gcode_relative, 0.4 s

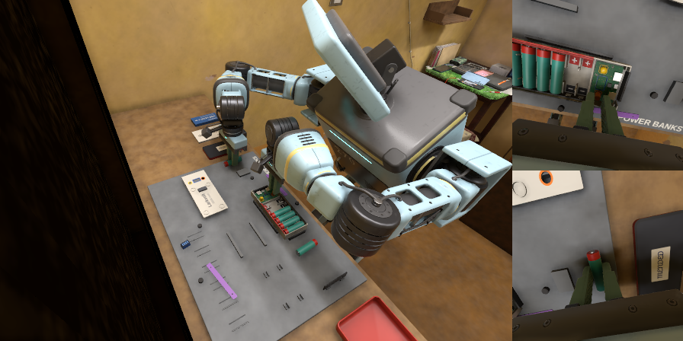R 434 -255 847, 0 -1 -100, 4 -100 1, 17. L 389 -58 869, 1 1 -100, 2 -100 -1, 13. Base. Camera 754 408 1483, -39 -62 -68, -87 49 5

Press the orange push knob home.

T1 G91 G1 X0.0 Y0.0 Z0.0 A0.0 B0.0 C0.0 S0.3
T2 G91 G1 X0.1 Y10.9 Z0.0 A-0.2 B0.6 C0.0 S12.7
